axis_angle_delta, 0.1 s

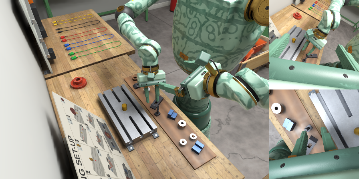R 378 92 105, 11 34 -93, 95 -31 0, 32. L 380 214 327, 14 -91 -38, -96 -22 16, 110. Base. Camera 694 545 688, -33 -65 -69, -88 48 -3

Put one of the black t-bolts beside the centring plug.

right position: -2.0 1.1 -0.4; rotation: 0.14 -0.06 0.99 7.1
left position: 0.0 0.0 0.0
base: 0.0 0.0 0.0
